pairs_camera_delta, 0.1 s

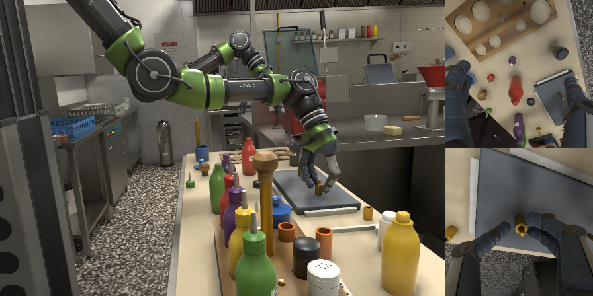R 238 88 771, 10 94 32, -47 -24 85, 22, tips 0 -20 145, 12 19 146, -12 19 146. L 135 -131 1090, 5 97 23, 88 6 -47, 126, tips 0 75 145, 12 -74 147, -12 -74 147. Base. Camera 1238, -5 -97 -23

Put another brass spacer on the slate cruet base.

R: position x=-1 y=-22 z=-5 rotation rx=+0.0 ry=-0.3 rz=+0.0 grip=+5 thumb thumb_x=+0 thumb_y=-2 thumb_z=+0 index index_x=+0 index_y=+2 index_z=+0 middle middle_x=+0 middle_y=+3 middle_z=+0 | L: position x=+0 y=+0 z=+0 rotation rx=+0.1 ry=+0.0 rz=+0.0 | base forward=+0 left=+0 turn_left=+0.0
